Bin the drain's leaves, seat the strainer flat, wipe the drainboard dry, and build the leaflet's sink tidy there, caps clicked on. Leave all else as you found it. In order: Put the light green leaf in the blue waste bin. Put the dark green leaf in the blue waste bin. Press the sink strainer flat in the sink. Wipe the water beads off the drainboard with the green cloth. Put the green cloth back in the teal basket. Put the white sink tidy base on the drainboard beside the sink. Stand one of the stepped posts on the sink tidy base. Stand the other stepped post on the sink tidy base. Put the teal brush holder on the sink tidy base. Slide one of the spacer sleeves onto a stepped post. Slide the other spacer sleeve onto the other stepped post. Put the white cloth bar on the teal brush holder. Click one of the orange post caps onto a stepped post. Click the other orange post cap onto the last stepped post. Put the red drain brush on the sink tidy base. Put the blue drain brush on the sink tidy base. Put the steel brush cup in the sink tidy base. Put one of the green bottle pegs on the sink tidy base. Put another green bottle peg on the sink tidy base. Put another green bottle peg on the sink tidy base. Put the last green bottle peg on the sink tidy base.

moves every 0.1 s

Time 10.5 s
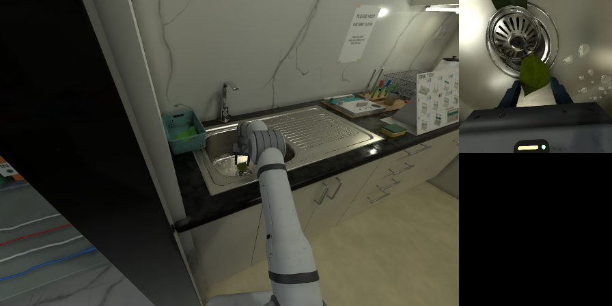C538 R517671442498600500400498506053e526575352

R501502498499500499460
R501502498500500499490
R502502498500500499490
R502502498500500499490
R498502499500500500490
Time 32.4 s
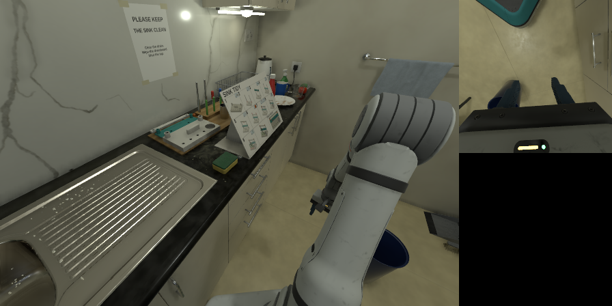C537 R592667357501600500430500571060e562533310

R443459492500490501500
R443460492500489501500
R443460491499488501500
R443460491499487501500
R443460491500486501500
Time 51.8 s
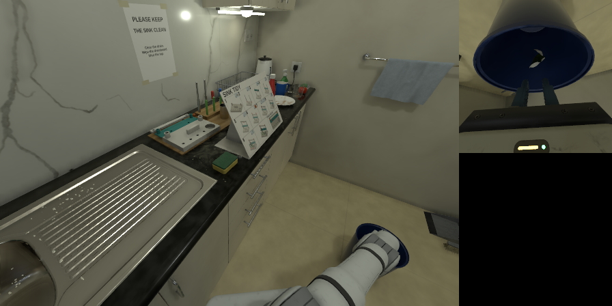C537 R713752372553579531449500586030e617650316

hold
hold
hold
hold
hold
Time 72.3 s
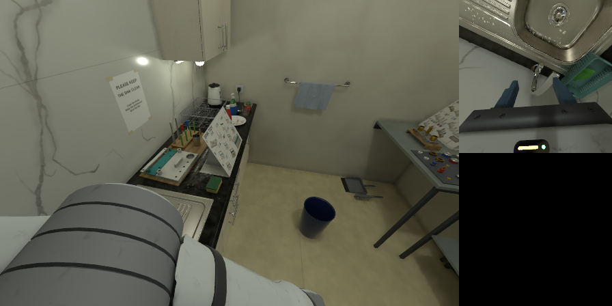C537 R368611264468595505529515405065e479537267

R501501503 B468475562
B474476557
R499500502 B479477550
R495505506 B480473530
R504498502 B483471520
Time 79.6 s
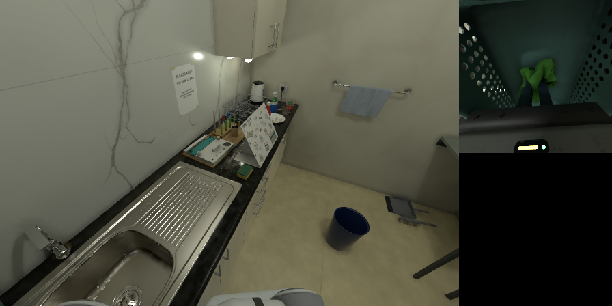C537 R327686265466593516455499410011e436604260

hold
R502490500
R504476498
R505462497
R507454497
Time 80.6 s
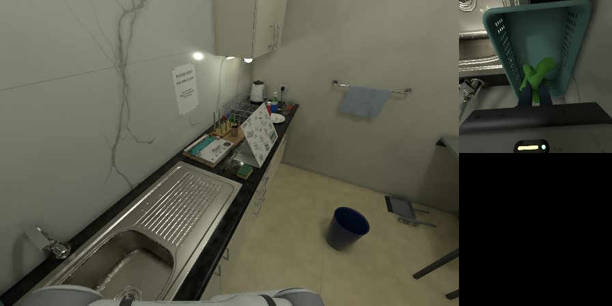C537 R332655263466593516455500410011e442581259

R501495500
hold
hold
hold
hold
R514498508499500498500
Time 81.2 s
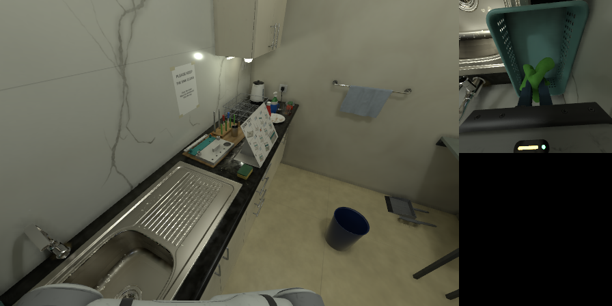C537 R332654263466593516455500410011e443580259

R529496517498499495500
R545492526497498493500
R554494531496498492500
R559497534496499491500
R561501535496499491500
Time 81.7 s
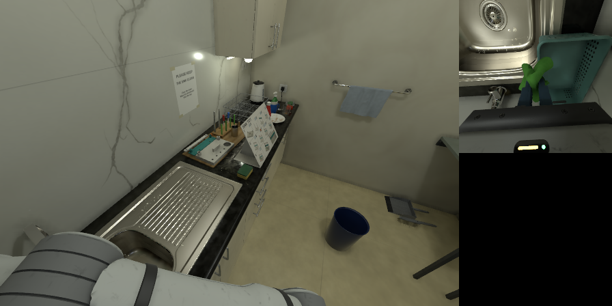C537 R355652277477597511458500409011e455559268

R562506534496499492500
R561510533497499492500
R561511534497500492500
R561512534497500493500
R560512534498501494500
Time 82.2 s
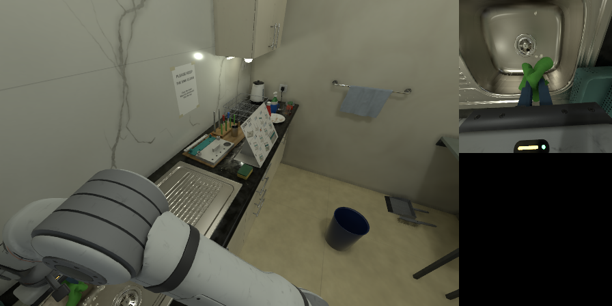C537 R388657295489599504459499409011e469544279

R560511534498502495500
R560511534498502495500
R560512534498503495500
R560512534499504496500
R560512534499505497500
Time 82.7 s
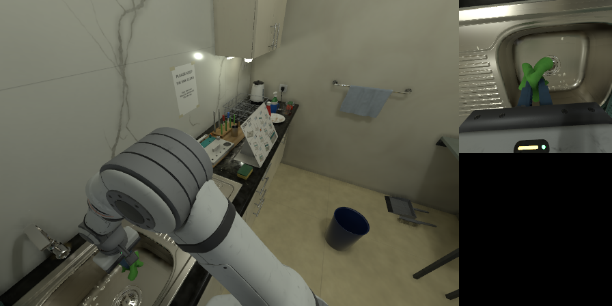C537 R420663313497600501454499411011e482537288

R559512534500506498500
R558512534500506498500
R557512533500507498500
R554511532500508499500
R543509526500507499500
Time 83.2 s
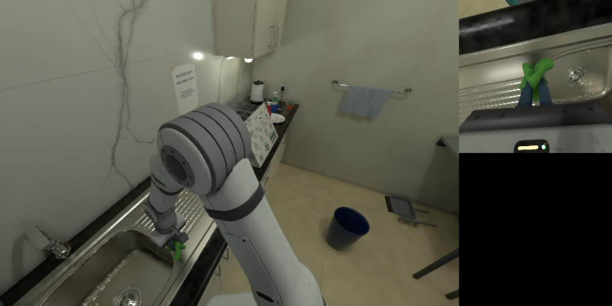C537 R451669331499600499444499417011e493534299

R530507518501505499500
R515504509501503500500
R505501503
hold
hold
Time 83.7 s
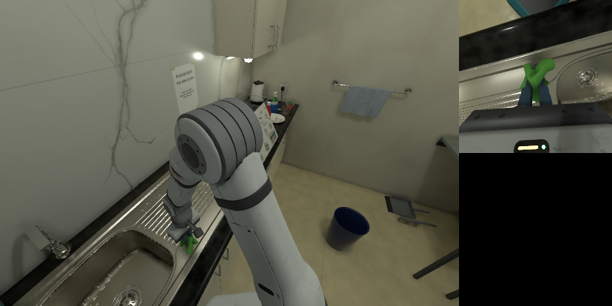C537 R459671336499600500441500419011e496533302

hold
R500500500500501500500
R500506500
R500517500
R500525501
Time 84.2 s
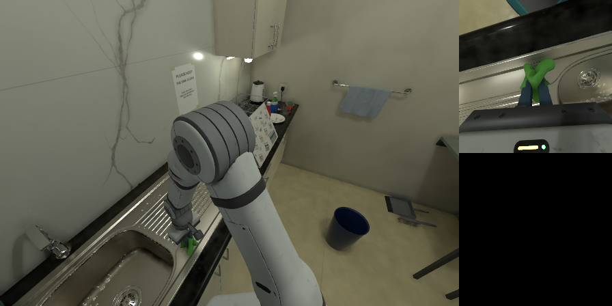C537 R459676336500600500440500420011e494535304

R500528500
R500528500
R500526500
R500519500
hold
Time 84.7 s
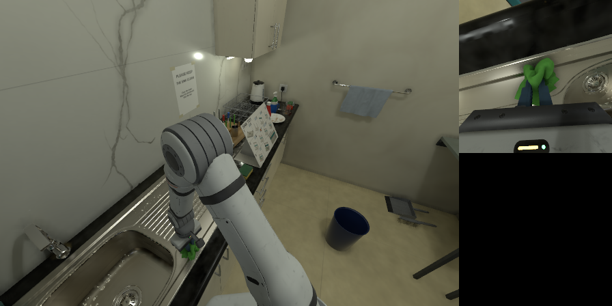C537 R459688336499600500440500420011e486543311

R494503502
R482503508
R471502512
R468503513
R468502513
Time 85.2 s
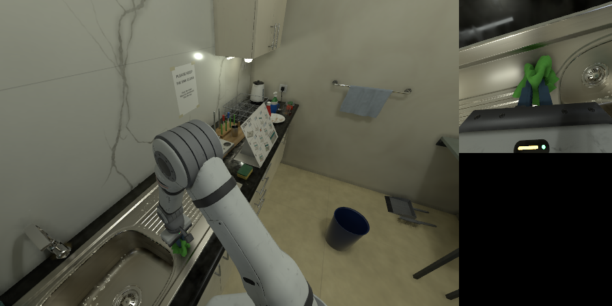C537 R448688341500600500440500420011e482547312

R467502513
R466502513
R467502514
R467502514
R467502514
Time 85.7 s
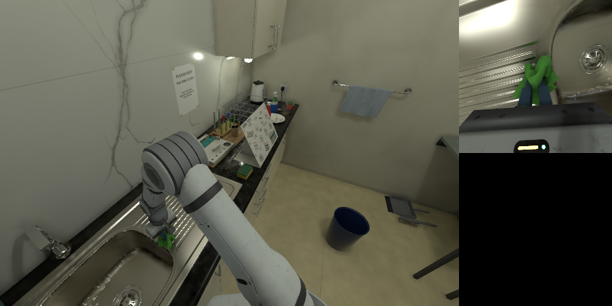C537 R430688348500600500440500420011e475554314

R467502513
R467502514501501502500
R467501514503501503500
R466501514504500504500
R465501514504500505500
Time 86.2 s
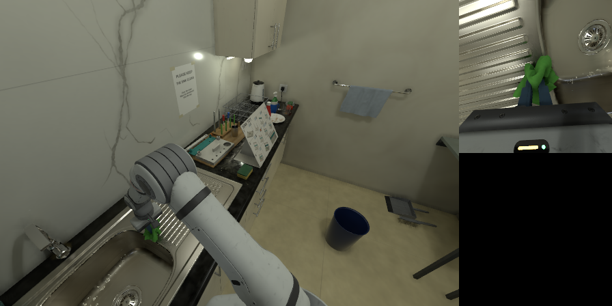C537 R412688356496600504440501420011e468562315

R466501515504500506500
R466501516504500506500
R466501515504501506500
R466500515504501505500
R466500515504500505500
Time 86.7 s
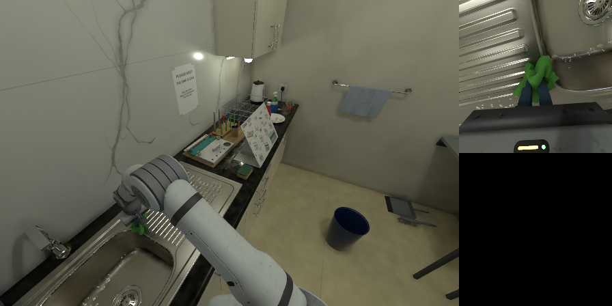C537 R395688364486598511440500420011e463570316

R466501515504500506500
R466500515504500506500
R474500518503500505500
R486500524502501503500
R499500529502501502500
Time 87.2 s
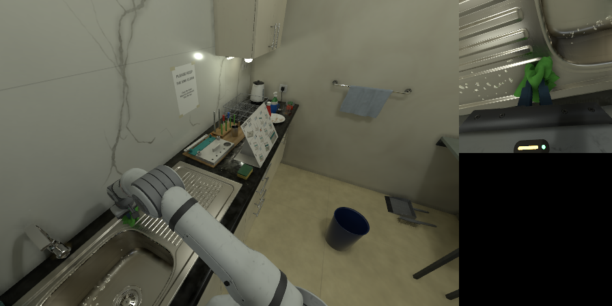C537 R382688374479596516440500420011e459580319

R509501531
R515501531
R517501532
R516501532
R516501532
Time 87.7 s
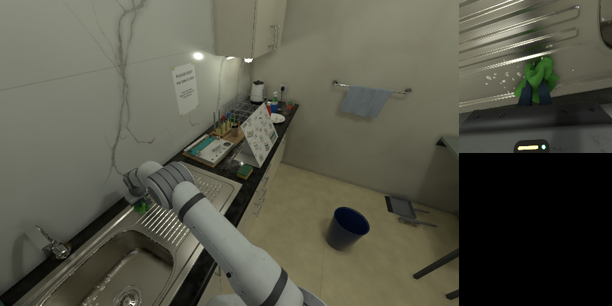C537 R389688391478596517440500420011e463584327

R517501532
R517501532
R516501531
R516501531
R516501532
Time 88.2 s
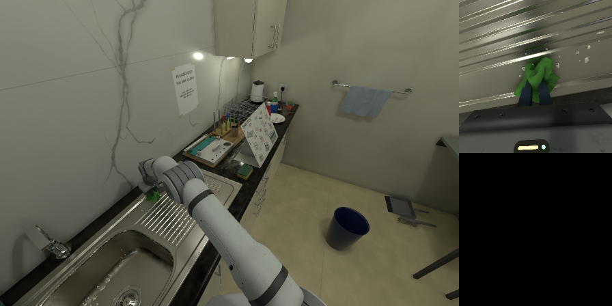C537 R398688407478596517440500420011e468590336

R516501532
R517501532
R517501531
R519501526
R524501516
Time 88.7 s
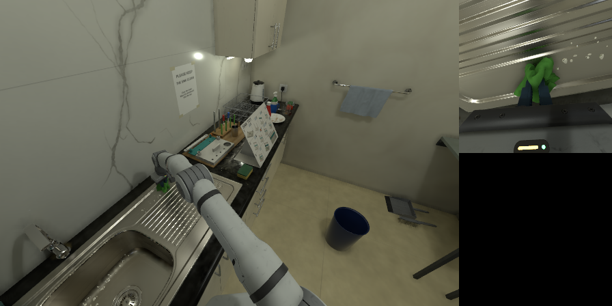C537 R407688422478596517440500420011e473599343

R526501502
R526501488
R516501477
R500501471
R487500469
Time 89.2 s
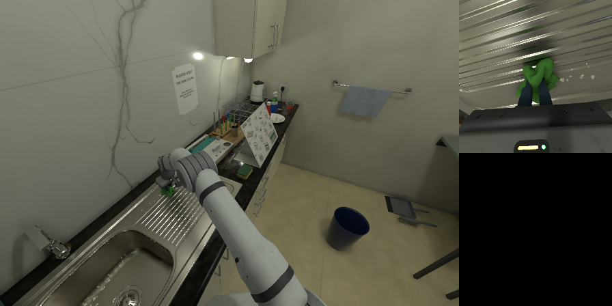C537 R413688413478596517440500420011e476585341

R484500469
R484500468
R484500469
R484501469
R484500469
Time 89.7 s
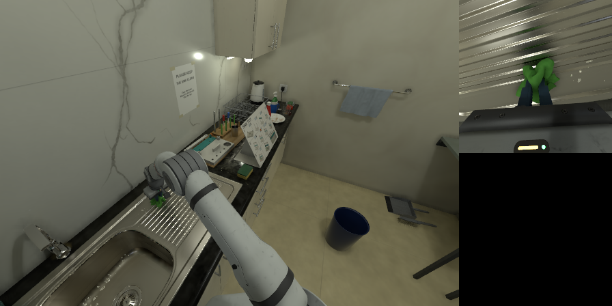C537 R405688396478596517440501420011e471578333

R484500469
R484500469
R484500469
R485501470
R484501469
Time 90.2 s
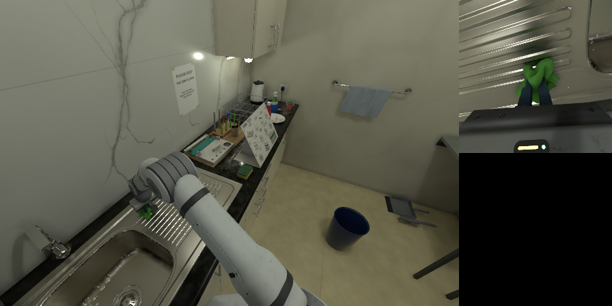C537 R397688380478596517440501420011e466574324

R484500469
R484500469
R484501469
R485496471
R486489473
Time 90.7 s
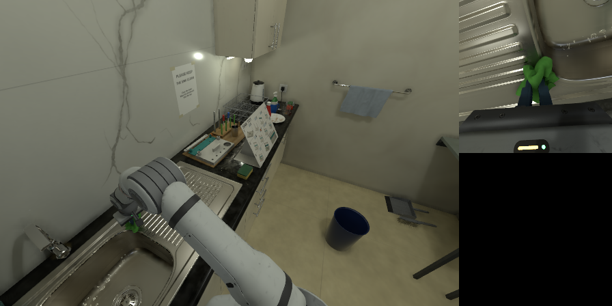C537 R389687363478596517440501420011e461571315

R488477477
R491465482
R493461486
R495465488499500500500
R496475492
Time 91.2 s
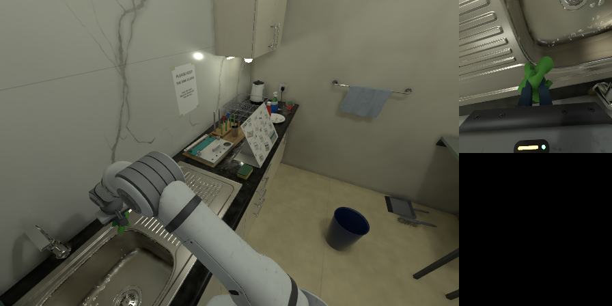C537 R384670355478596517440500420011e464561307

hold
hold
R500500500
hold
hold
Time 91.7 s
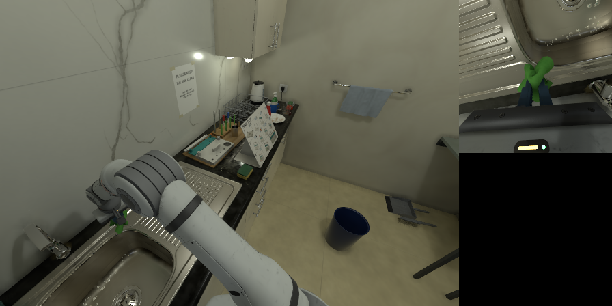C537 R384668354478596516440500420011e464560306

hold
R501505512
R502510524
R503514536
R504517541
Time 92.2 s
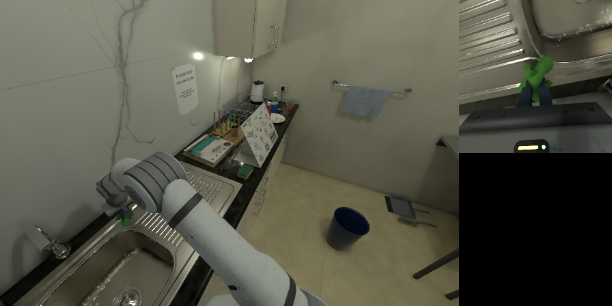C537 R385673366478596516440500420011e464565312

R505518543
R505518541
R503520532
R502523521
R501523510
